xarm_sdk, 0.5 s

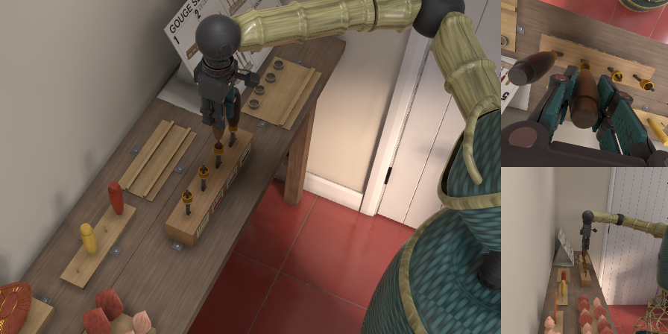R 721 -47 246, 0 0 -100, -37 93 0, 28. Base. Camera -61 630 1497, 41 -41 -81, -68 -74 3
arm.set_servo_cartesian([721.2, -47.3, 246.0, -180.0, 0.1, -158.2])
arm.set_gripper_position(216)
base.move(0.0, 0.0, 0.0)

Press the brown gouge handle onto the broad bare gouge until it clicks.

arm.set_servo_cartesian([720.5, -46.8, 234.3, -180.0, 0.1, -158.2])
arm.set_gripper_position(7)
